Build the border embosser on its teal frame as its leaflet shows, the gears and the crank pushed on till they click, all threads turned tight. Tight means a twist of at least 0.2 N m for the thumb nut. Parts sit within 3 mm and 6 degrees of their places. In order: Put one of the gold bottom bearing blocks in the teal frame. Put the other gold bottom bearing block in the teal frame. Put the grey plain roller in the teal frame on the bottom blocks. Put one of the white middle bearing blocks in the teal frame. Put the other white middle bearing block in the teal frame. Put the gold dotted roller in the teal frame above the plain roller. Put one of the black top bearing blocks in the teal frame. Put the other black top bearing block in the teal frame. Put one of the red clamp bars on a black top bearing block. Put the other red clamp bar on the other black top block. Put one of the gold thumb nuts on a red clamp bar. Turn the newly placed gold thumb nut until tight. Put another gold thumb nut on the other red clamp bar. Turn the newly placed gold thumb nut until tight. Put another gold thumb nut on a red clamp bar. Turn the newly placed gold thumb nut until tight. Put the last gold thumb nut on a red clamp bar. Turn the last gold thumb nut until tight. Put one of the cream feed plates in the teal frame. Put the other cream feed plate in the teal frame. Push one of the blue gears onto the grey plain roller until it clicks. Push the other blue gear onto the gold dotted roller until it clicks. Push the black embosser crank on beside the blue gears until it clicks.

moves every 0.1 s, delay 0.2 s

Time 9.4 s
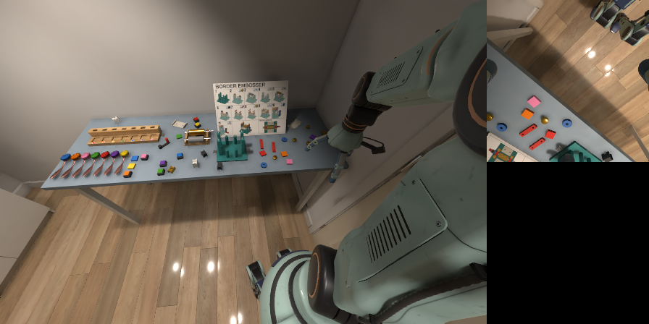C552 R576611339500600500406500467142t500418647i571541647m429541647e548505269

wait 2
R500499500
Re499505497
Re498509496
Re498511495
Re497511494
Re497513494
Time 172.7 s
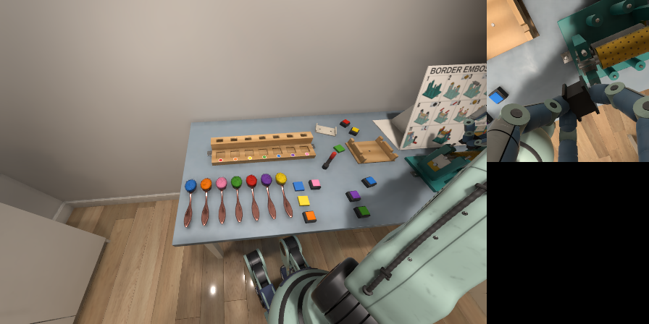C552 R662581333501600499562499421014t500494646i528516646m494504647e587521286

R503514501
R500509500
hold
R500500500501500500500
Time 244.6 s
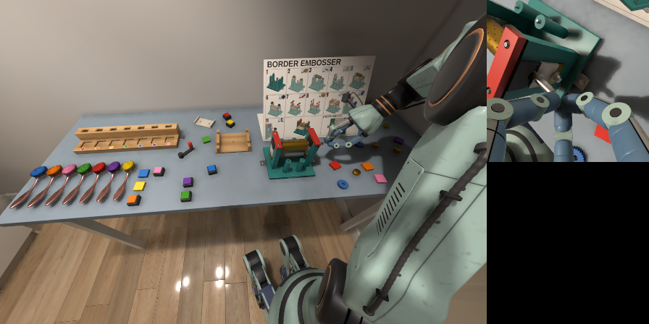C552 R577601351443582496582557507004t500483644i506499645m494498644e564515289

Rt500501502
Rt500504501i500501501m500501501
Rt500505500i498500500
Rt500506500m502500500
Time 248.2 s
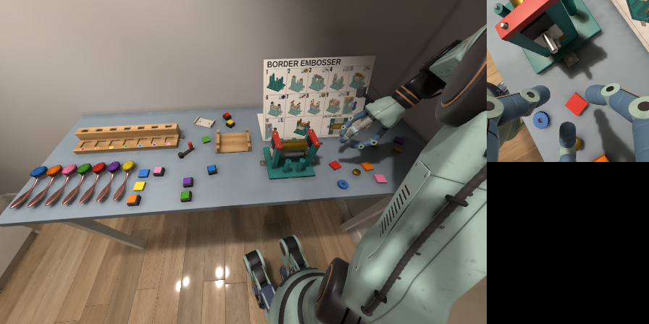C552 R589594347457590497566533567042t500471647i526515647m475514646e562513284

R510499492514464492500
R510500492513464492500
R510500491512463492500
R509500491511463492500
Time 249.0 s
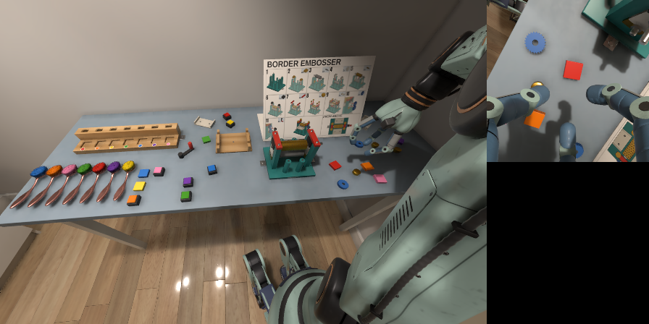C552 R599594340482598499468495595042t500471647i525515647m475514646e555509276

R510508491505462491500
R509514492503463492500
R508519493502467492500
R506524496501478494500
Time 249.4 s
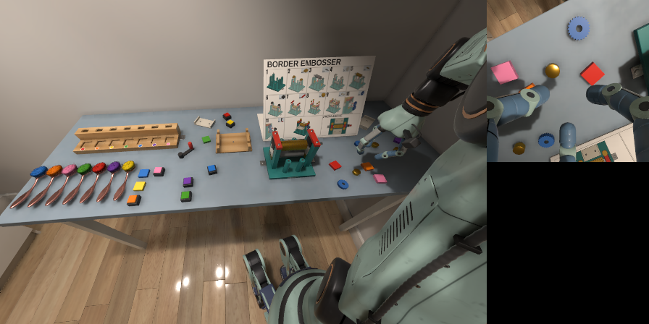C552 R603597336493600500426494567042t500471647i525515647m475514646e553508273

R503525498500489497500
R502522499500495499500
R500516500
R499508500
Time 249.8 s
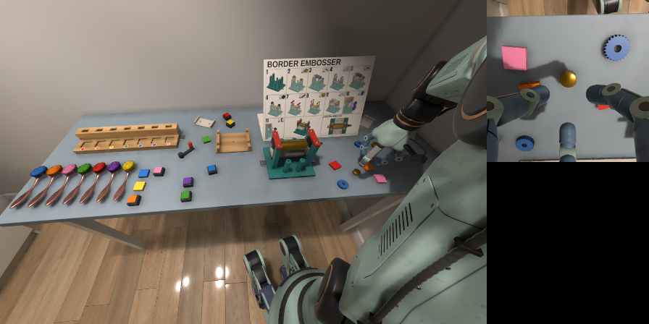C552 R605609334500600500409499542042t500471647i525515647m475514646e554508274

R500503500
hold
hold
R499508499500490500500
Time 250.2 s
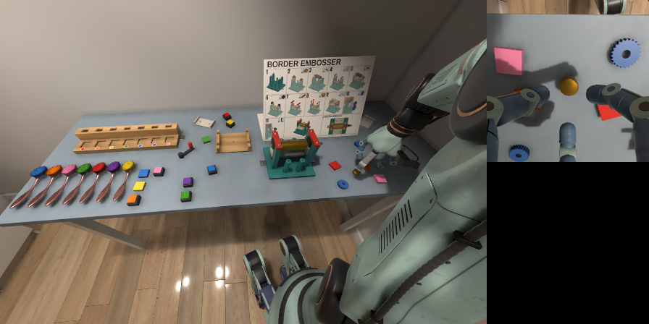C552 R605611335500600500409499542042t500471647i525515647m475514646e554509275

R499517498500480500500
R499519499500482500500
R499516499500489499500
R500513500500495499500
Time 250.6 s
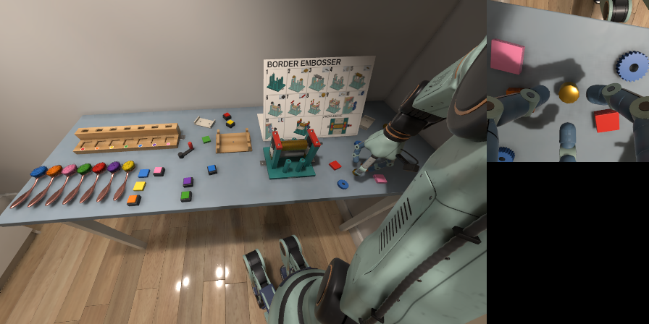C552 R605617334500600500402500521042t500471647i525515647m475514646e555509277

R500510500
R500508500
R500505500500500500500
R500503500
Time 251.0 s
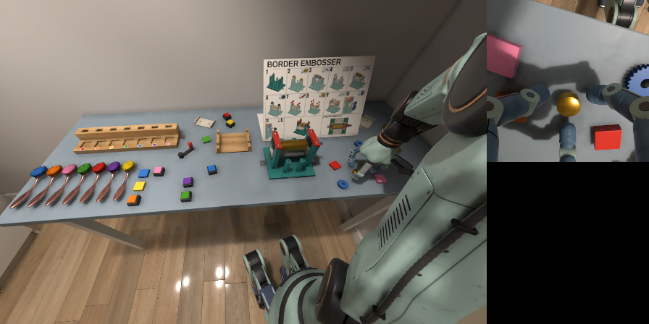C552 R605621334500600500402500519042t500471647i525515647m475514646e556510279

Rt500506500i495497500m504498501
R500500500
Rt500506500m504498500
Rt500506500i495497500m505497500
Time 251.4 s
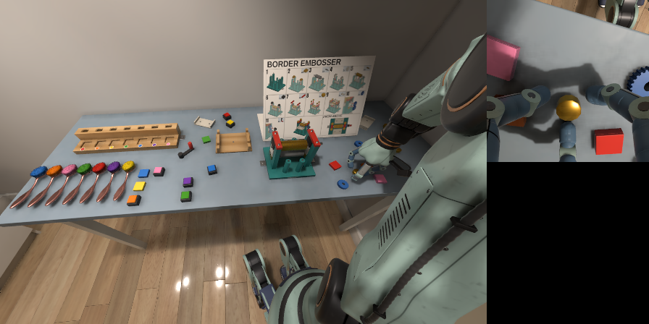C552 R605622334500600500402500519036t500475647i522513647m477513647e557510279

Rt500506500i495497500m505497500
Rt500506500i495497500m505497500
Rt500506500i495497500m505497500
Rt500501500i499500500m505497500
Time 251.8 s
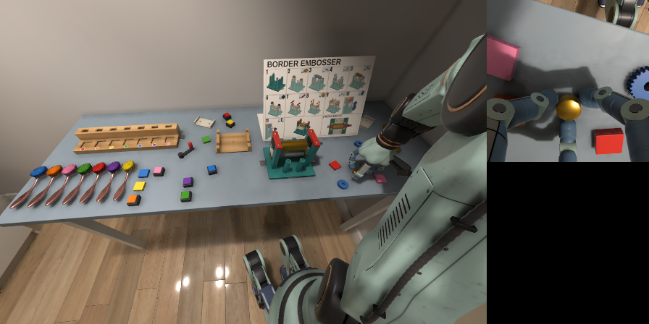C552 R605622334500600500402500519023t500482647i517510647m482510647e557510279

Rt500504498i495497498m504498498
Rt500509495i489494494m510494494
Rt500511495i487492493m512493493
hold
hold
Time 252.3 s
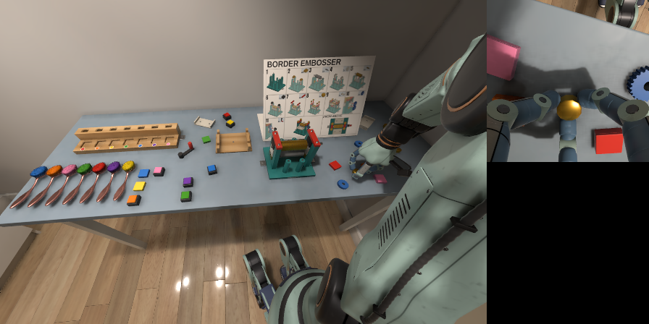C552 R605622334500600500402500519020t500483647i516510647m484509647e557510279

R500498500
R500496500
R500494500
R500493500
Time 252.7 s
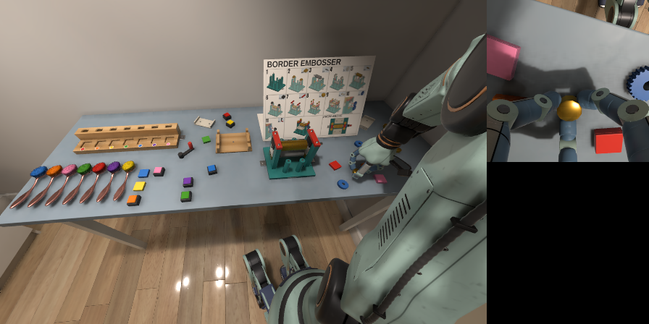C552 R605621334500600500402500519020t500484647i516510647m484509647e556510279

R500491500
R500490500
R500493500
hold
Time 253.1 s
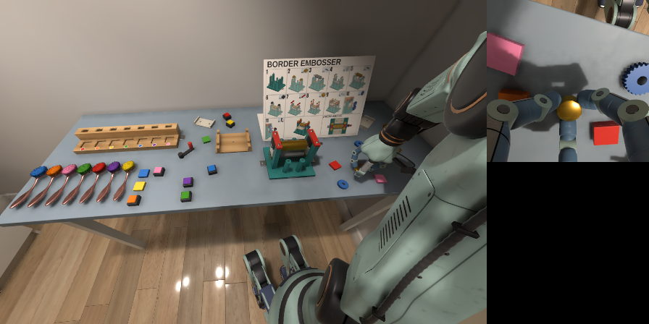C552 R605617334500600500402500519020t500484647i516510647m484509647e555509277

hold
R500490500
R500478500
R500469499
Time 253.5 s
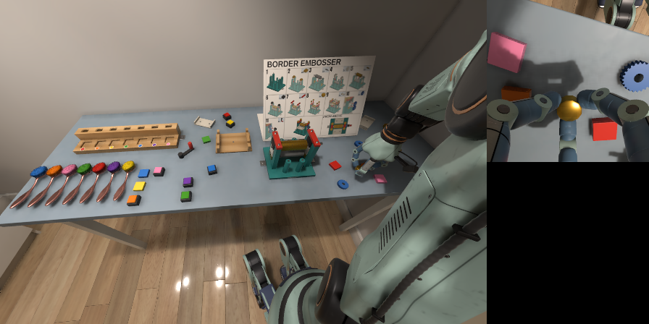C552 R605615334500600500402500519020t500484647i516510647m484509647e555509276

R500462499
R500453500i487491493m513493494
R498447501499499500500t500511495i485490492m514492493
R492447502499495500500t500512494i484489490m516492491
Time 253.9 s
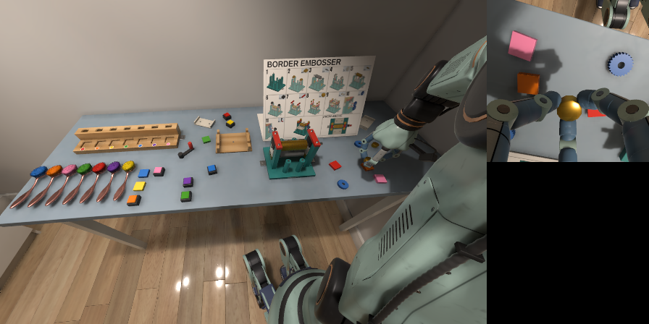C552 R605598334500600500402500518020t500484647i516509647m484509647e551507271

R483451504500490500500t500513494i483489490m516491491
R467467508500481500500
R454484511499473500500i483490490
R447493513498468500500
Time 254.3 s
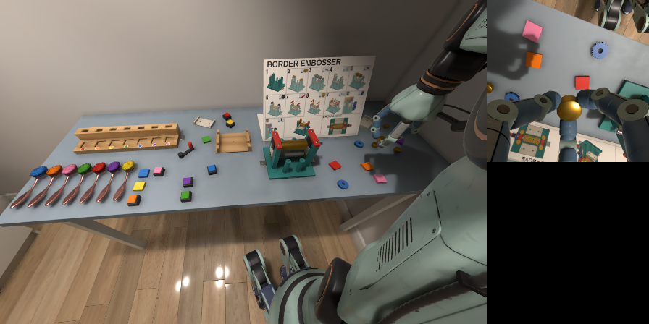C552 R594578337501600500400501497019t500484647i516509647m485509646e546506265

R446498513499467500500
R445500514499467500500
R444501514499467500500
R446501514499467500500
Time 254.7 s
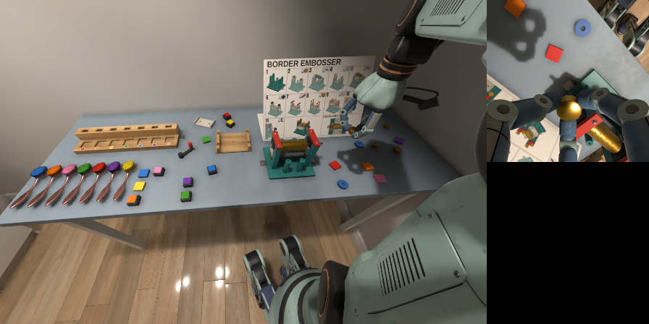C552 R573577342503600499411502455019t500484647i516509646m485509646e544505260

R445501514499467501500
R444501514498467501500
R445501514498467501500
R448503514499469501500
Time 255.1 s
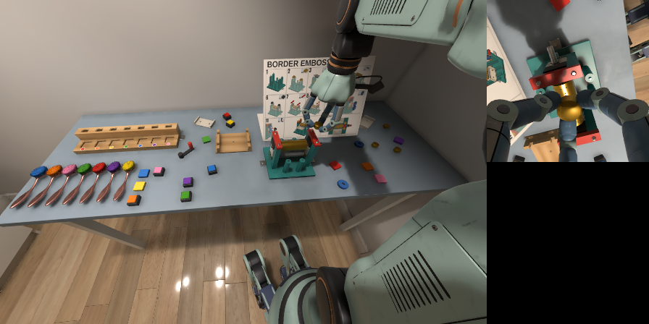C552 R547577348505600498447501415019t500484647i516509646m485509646e545505262

R453506512499472501500
R464512509499479501500
R477518506499486501500
R490518503
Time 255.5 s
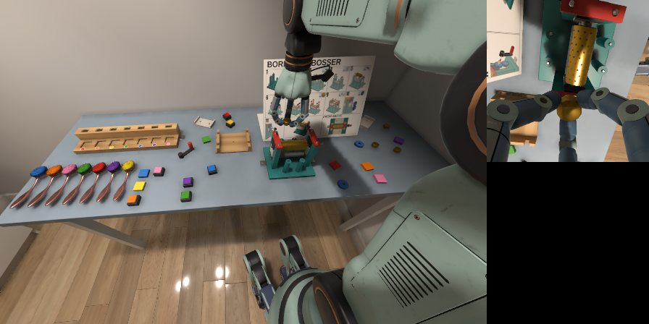C552 R530579352506600498479499402019t500484647i516509646m485509646e545507269

R497515501500498501500
R499509501
hold
hold
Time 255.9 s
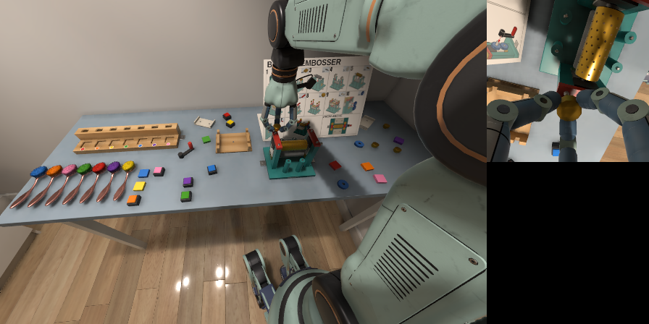C552 R527586353505600498485498401019t500484647i516509646m485509646e544508271

hold
R501502500501496501500
R501504500502491501500
R501504500502491501500
R500502501501493501500
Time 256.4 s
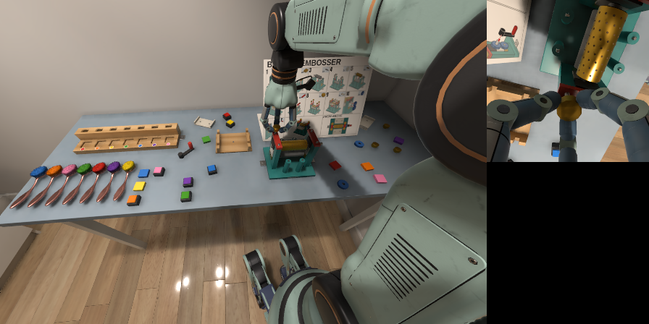C552 R527587353504600499491500400019t500484647i516509646m485509646e544507270

R500501500
hold
R500500500
hold
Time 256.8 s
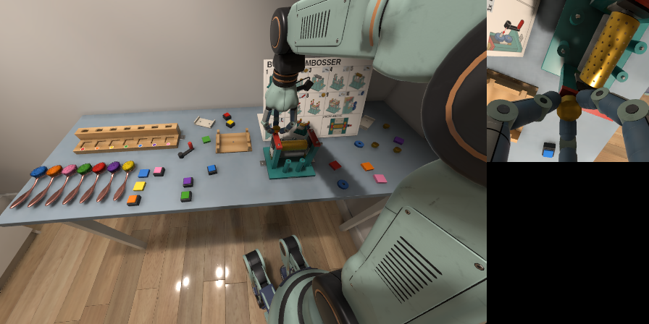C552 R527587353503600500498500400019t500484647i516509646m485509646e544507269

hold
R500501500
R500502500
R500503500500499501500
R500502500
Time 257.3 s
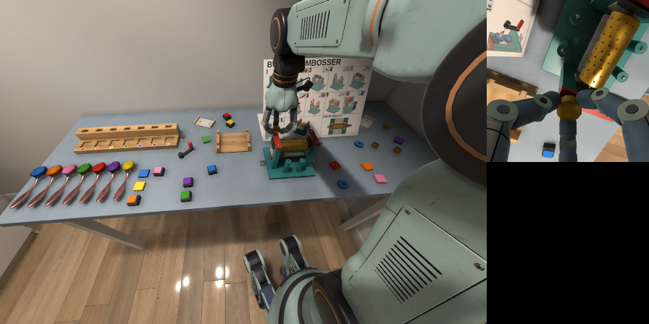C552 R527588354503600500497500400019t500484647i516509646m485509646e544507270

hold
hold
R500500500501525500500
R500500500502550500500
